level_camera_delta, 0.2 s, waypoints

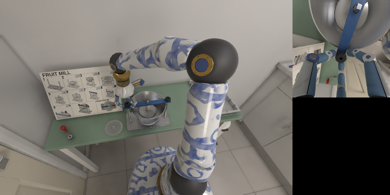R -100 541 412, 0 100 -1, -6 -1 -100, 33, tips 0 -24 147, 21 13 147, -21 12 147. Base. Head -11 50. Camera 1548, 0 77 64, 100 0 0

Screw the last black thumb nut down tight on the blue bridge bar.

R500499500500460500480t500505500i497497500m505497500
